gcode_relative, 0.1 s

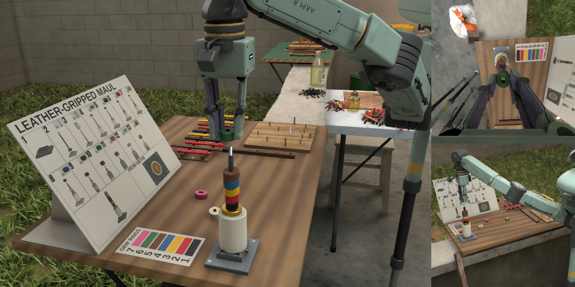R 716 353 263, 0 0 -100, 92 -39 0, 25. Base. Camera 735 983 492, 0 -92 -38, -100 1 -4

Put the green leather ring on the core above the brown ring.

G91 G1 X-0.9 Y1.4 Z-1.1 A-0.2 B-0.2 C0.6 S15.2
